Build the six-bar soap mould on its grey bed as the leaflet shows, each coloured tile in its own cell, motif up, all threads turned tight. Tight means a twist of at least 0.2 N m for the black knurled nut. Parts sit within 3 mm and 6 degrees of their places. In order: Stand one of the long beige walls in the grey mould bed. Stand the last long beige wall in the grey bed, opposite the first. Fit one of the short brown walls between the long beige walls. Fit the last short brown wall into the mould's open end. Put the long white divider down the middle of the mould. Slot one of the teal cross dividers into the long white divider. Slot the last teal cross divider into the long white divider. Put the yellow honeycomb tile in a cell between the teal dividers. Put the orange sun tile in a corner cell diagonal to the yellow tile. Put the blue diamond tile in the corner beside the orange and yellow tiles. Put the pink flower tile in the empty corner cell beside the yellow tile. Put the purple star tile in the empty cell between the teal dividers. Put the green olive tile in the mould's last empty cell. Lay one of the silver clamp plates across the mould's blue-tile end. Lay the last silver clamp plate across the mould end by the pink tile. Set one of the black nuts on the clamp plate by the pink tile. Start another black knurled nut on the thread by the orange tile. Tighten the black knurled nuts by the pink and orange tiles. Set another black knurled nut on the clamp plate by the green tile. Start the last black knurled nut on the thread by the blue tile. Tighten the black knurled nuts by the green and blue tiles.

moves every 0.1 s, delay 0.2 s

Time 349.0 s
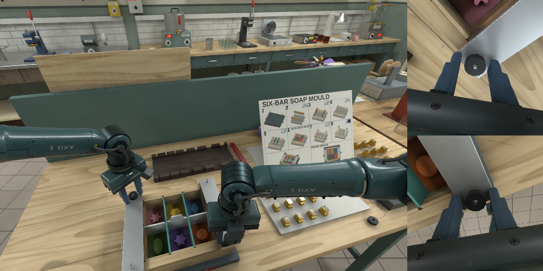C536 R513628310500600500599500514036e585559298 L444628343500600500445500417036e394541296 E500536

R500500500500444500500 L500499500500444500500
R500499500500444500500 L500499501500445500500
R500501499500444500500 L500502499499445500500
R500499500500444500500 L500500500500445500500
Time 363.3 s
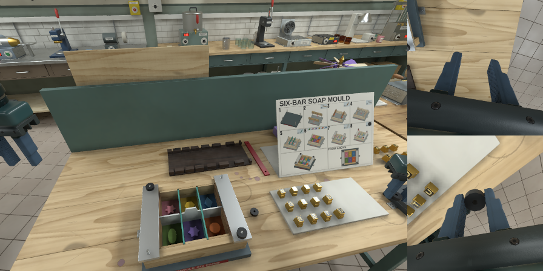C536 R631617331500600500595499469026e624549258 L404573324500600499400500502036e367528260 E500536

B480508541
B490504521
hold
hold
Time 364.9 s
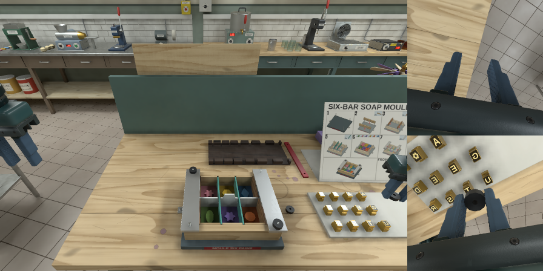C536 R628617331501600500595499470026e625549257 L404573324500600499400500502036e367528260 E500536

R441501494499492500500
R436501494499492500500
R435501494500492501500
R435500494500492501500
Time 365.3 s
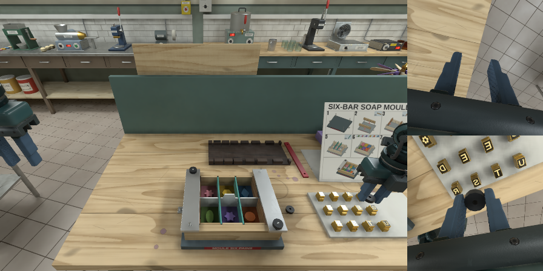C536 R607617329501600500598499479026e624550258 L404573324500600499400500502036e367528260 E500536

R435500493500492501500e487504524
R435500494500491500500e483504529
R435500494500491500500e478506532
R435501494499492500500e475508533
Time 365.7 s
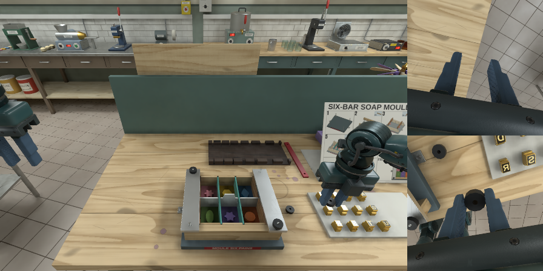C536 R579617327501600500600499491026e620552266 L404573324500600499400500502036e367528260 E500536

R435501494500492501500e470508534
R434501493500491501500
R435500493500491500500
R435500494500492500500
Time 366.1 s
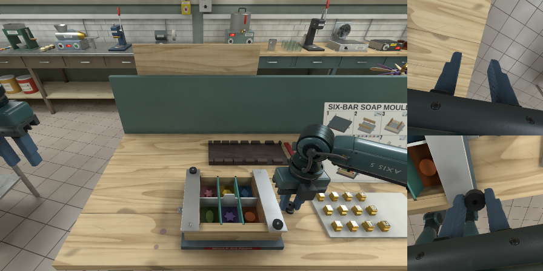C536 R550618325501600500600499504026e610555280 L404573324500600499400500502036e367528260 E500536

R435500494500492501500
R435500494500492501500
R436501494500492500500
R440503494500492500500
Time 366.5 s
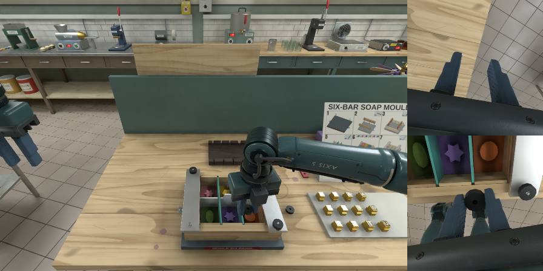C536 R522618323500600499599500517026e591559295 L404573324500600499400500502036e367528260 E500536

R446505494500493501500
R458507496500494501500
R469508497501496501500
R483508499
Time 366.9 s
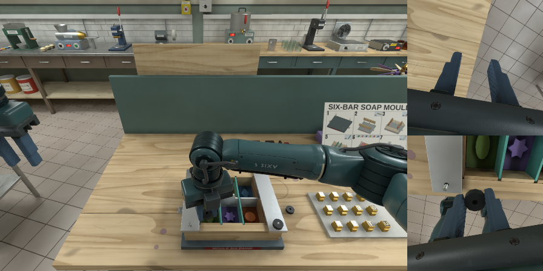C536 R497619321501600499596500528026e569561303 L404573324500600499400500502036e367528260 E500536

R493507499500499500500
R498504500
hold
hold
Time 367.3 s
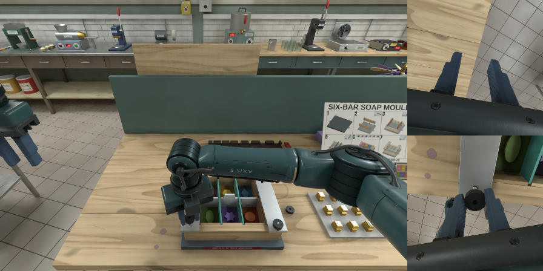C536 R488622320500600500595500532026e561563304 L404573324500600499400500502036e367528260 E500536

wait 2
R501501500
R501503500
R501505500
R501505500
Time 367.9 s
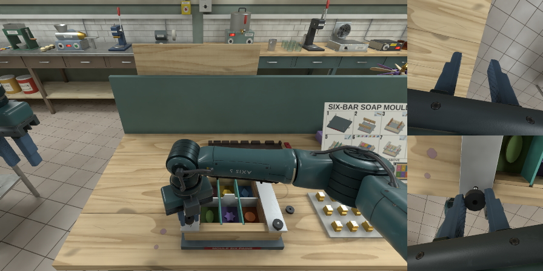C536 R488623320500600499595500532026e560563304 L404573324500600499400500502036e367528260 E500536

R500506500
R500506500
R500507500
R500507500
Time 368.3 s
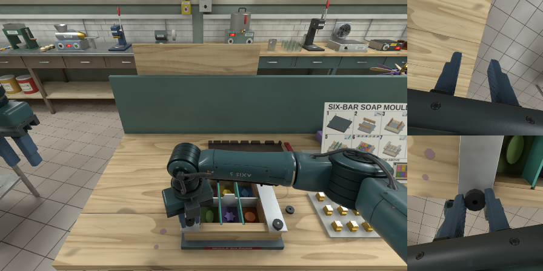C536 R488625320500600499595500532026e561564304 L404573324500600499400500502036e367528260 E500536

R500506500
R500504500
hold
hold
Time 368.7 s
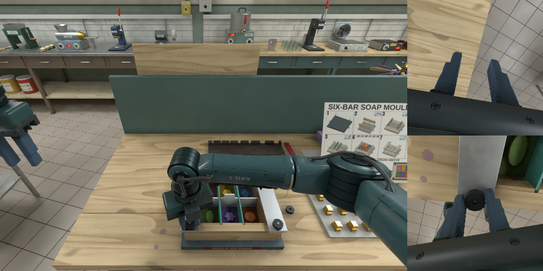C536 R488628320500600499595500532026e560566303 L404573324500600499400500502036e367528260 E500536

R500502501500500500510
hold
R500500500
hold
R500497500
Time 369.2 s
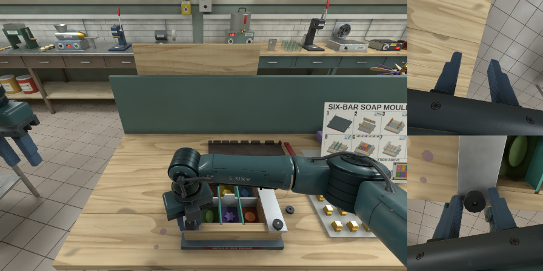C536 R488628320500600499595500532036e560566303 L404573324500600499400500502036e367528260 E500536

R500493500
R504488501500499500500
R510484503500496500500
R521483506500491500505
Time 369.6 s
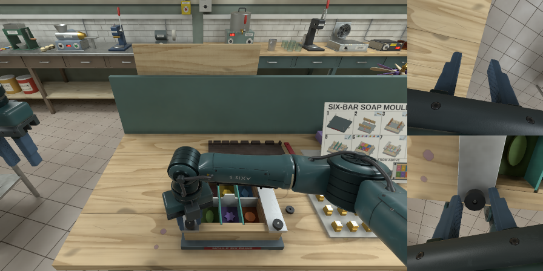C536 R488627320500600499595500532036e560565304 L404573324500600499400500502036e367528260 E500536

R533484509500486500500
R545489513500481500500
R555494516500476500500
R561499518500473500500
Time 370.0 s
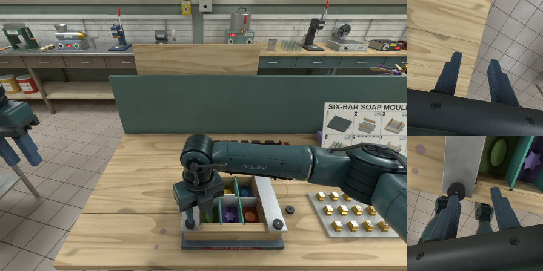C536 R496620322500600500590500543041e569561303 L404573324501600499400501502036e367528260 E500536

R563501519500473500500
R565501519500472500500
R564501519500472499500
R564501519500472499500
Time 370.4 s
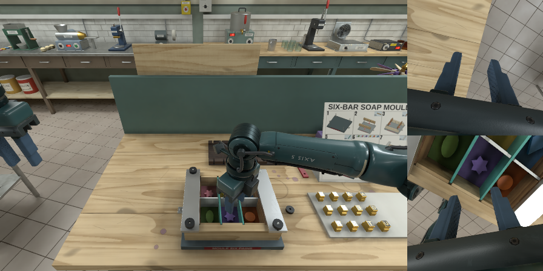C536 R522619330499600500568500574041e589557297 L404573324501600499400501502036e367528260 E500536

R564501519499472500500
R559504517500474500500e523492481
R551508515500477500500
R540514512500482499500
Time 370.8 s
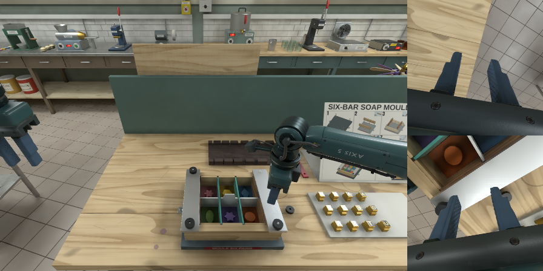C536 R550619337500600500533501595041e604554287 L404573324501600499400501502036e367528260 E500536

R527522508500488499500
R515528505500493500500
R507533502
R502532501
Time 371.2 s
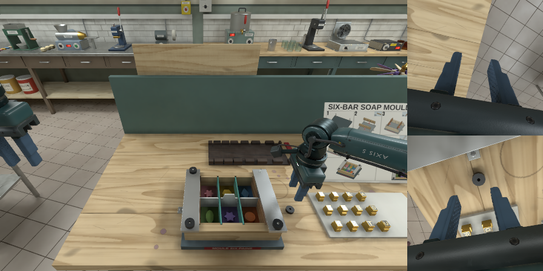C536 R567625342500600499506501600041e609554282 L404573324500600499400501502036e367528260 E500536

R499528500
R499522500
R500515500
R500508501
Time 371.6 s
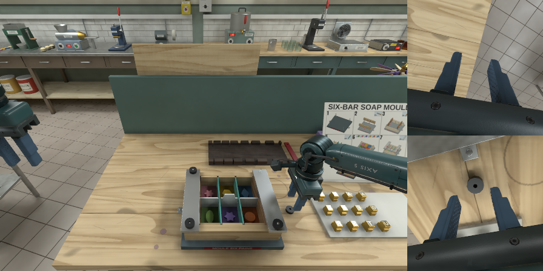C536 R569638342500600499504501600041e607559282 L404573324500600499400500502036e367528260 E500536

hold
hold
hold
hold
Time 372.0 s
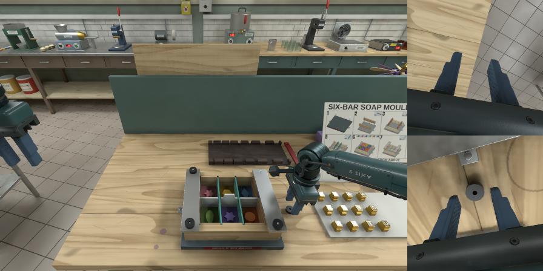C536 R569643342500600499504501600041e606561283 L404573324500600499400500502036e367528260 E500536

hold
R500499500
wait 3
R500501500500498500500
R500503500500496500500
R500507499500495500500
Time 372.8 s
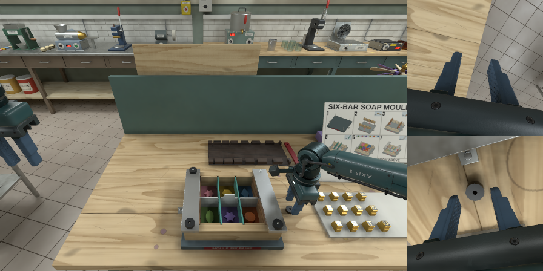C536 R569642342500600499504501600041e606561283 L404573324500600499400500502036e367528260 E500536

R500510500500496499500
R500511500500497499500
R500510500
R500508500
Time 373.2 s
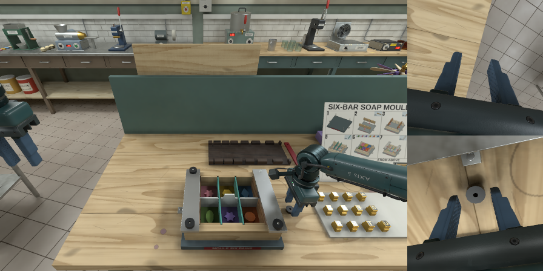C536 R569645342501600499498501600041e605562283 L404573324500600499400500502036e367528260 E500536

R500506500
hold
hold
R500500500501500500460
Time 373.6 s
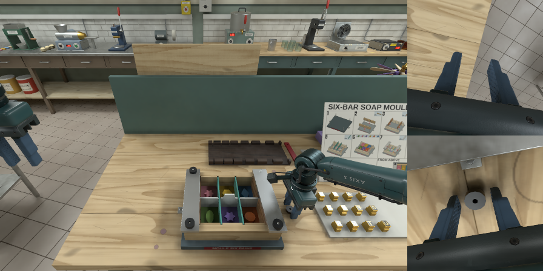C536 R569648342501600499496501600041e604564283 L404573324500600499400500502036e367528260 E500536

hold
R500500500
hold
hold
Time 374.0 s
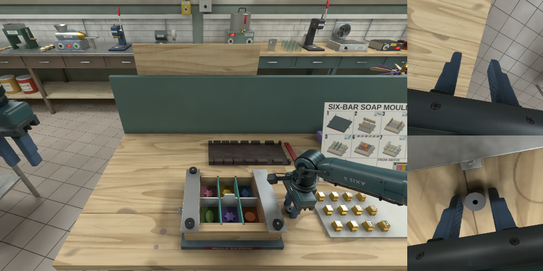C536 R569649342501600500496500600030e604564283 L404573324500600499400500502036e367528260 E500536

hold
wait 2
R500495500 L506502500500497500504
R500490500 L513505500500492500500
R500482500 L524511499500486500500
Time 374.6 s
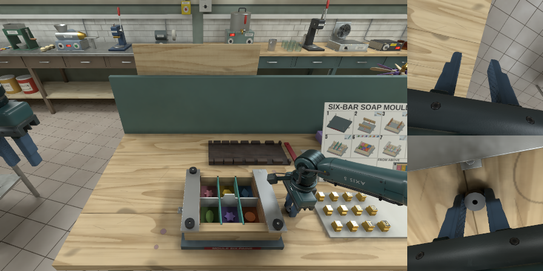C536 R569649342501600500496500600026e604564283 L404573324500600499400500502036e367528260 E500536

R500475499 L534518498500480500500
R501467500 L545524498500473500500
R500462500 L553528498500468500500
R499460501499499500500 L556530498500466500500e521493533
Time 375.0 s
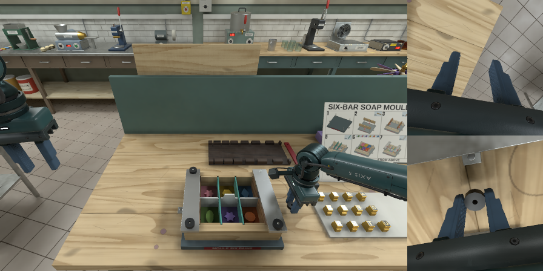C536 R569641342501600500496500600026e606561282 L414578324500600499402500483040e369527264 E500536

R497463503499497500500 L557530498500465500500e526492536
R493469508500491500500 L557530498500465500500
R489476513500484500500 L558531498500465499500
R483486520499477500500e482493518 L558531498501465499500
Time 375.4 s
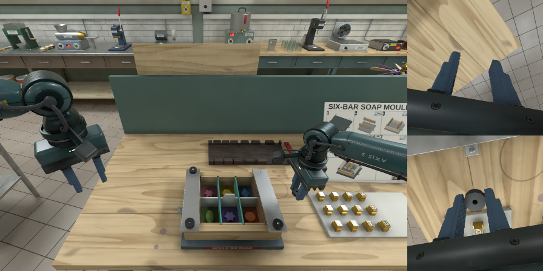C536 R569625343501600500495500600026e609554282 L437590323500600499421499438040e378524278 E500536

R477493527500471500500e473495524 L558531498501465500500
R474498530500467500500 L557530499500466500500
R473501531500466500500 L555529499500467499500
R475504530501467500500 L549526499501470499500e544510523
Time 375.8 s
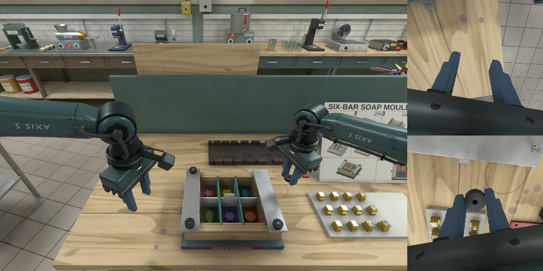C536 R562618351501600500463500593026e602551289 L462603321499600499462499407040e395526295 E500536

R477506527501470500500 L540521499501475499500
R483508520501477499500 L529514500501483500500
R487509514501484499500 L518509500500489500500
R493509508501491500500 L508504500
